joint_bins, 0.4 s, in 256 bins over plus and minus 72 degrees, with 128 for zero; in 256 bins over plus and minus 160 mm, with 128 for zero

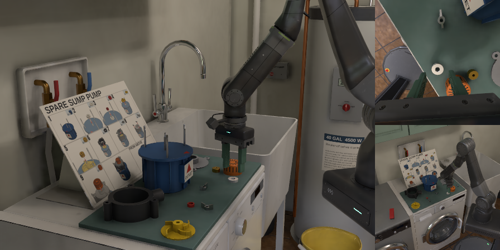R joints 21 38 105 0 37 -51, 413 -204 60, 0 0 -100, 50 -87 0, 46. Torso joints 503. Camera 855 976 530, -24 -93 -27, -97 25 -1

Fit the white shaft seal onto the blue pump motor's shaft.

128 135 129 128 120 128 107 128
